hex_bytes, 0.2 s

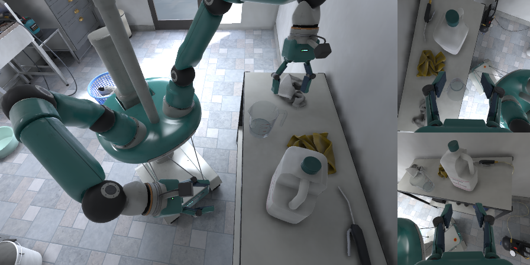R -29 493 161, 73 64 23, 14 18 -97, 50. L 225 413 434, -7 92 -38, -99 -10 -5, 74. Camera 806, -7 81 58, 100 9 0

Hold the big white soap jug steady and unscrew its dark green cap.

8C8864A7B7B99017657B299573990B7F38AD8CB3AA
